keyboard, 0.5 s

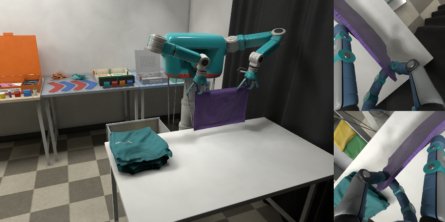R 215 493 1489, -4 99 13, 36 14 -92, 0, tips 0 -9 120, 83 0 119, 0 5 118, -75 0 122. L 575 492 1627, -6 99 13, -35 -14 93, 0, tips 0 6 120, 83 0 119, 0 -6 120, -85 0 117. Base. Camera 1615, 1 39 92, 100 -3 0

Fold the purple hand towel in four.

R> d7 f27 s14 k4 l1 x1 L> d6 f28 s16 k4 l2
